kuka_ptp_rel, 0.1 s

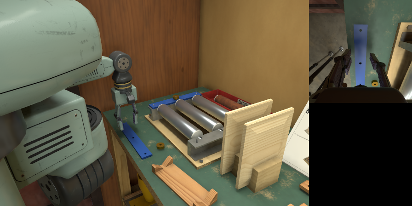R joints -97 98 81 115 79 95 91, 570 273 45, 0 0 -100, 94 -34 0, 52. Torso joints 610. Base. Camera 104 -343 477, 65 64 -42, 68 -73 -6

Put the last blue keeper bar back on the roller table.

PTP_REL {A1 -0.06, A2 -0.11, A3 -0.03, A4 0.23, A5 0.18, A6 -0.23, A7 0.00}
